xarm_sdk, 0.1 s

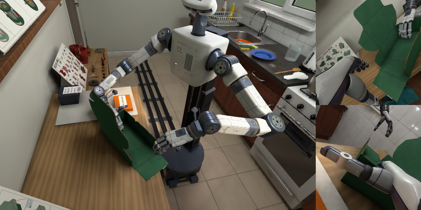R 556 -70 857, 1 34 -94, -5 94 34, 66, tips 123 19 41, 21 100 125, 4 100 125, -13 100 122, -29 104 102. L 506 296 991, 22 -13 -97, -82 51 -26, 91, tips 15 6 125, 21 -100 126, 4 -100 125, -12 -101 122, -28 -99 105. Base. Camera 886 635 1654, -52 -57 -64, -77 64 5
right.set_servo_cartesian([556.1, -69.9, 857.1, 160.3, 1.3, -177.7])
right.set_gripper_position(582)
right.move_thumb(123.4, 19.2, 41.0)
right.move_index(20.8, 99.6, 125.4)
right.move_middle(4.3, 100.2, 125.1)
right.move_ring(-12.6, 100.1, 121.7)
right.move_little(-29.2, 103.6, 102.4)
left.set_servo_cartesian([506.1, 295.5, 990.9, -165.1, 0.2, -121.9])
left.set_gripper_position(805)
left.move_thumb(15.2, 6.2, 124.8)
left.move_index(20.8, -99.5, 125.6)
left.move_middle(4.2, -99.8, 125.3)
left.move_ring(-12.5, -100.6, 121.6)
left.move_little(-27.8, -99.0, 105.2)
base.move(0.0, 0.0, 0.0)

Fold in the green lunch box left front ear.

right.set_servo_cartesian([553.1, -73.8, 887.9, 162.4, 0.4, -177.6])
right.set_gripper_position(687)
right.move_thumb(98.4, -2.8, 90.0)
right.move_index(20.8, 94.7, 125.3)
right.move_middle(4.3, 95.2, 125.1)
right.move_ring(-12.6, 95.1, 121.7)
right.move_little(-28.2, 101.6, 104.4)
left.set_servo_cartesian([508.1, 295.2, 990.3, -165.3, 0.2, -121.9])
left.set_gripper_position(804)
left.move_index(20.9, -99.9, 125.8)
left.move_middle(4.2, -100.0, 125.3)
left.move_ring(-12.4, -101.1, 121.5)
left.move_little(-27.9, -100.0, 105.0)
base.move(0.0, 0.1, 0.0)
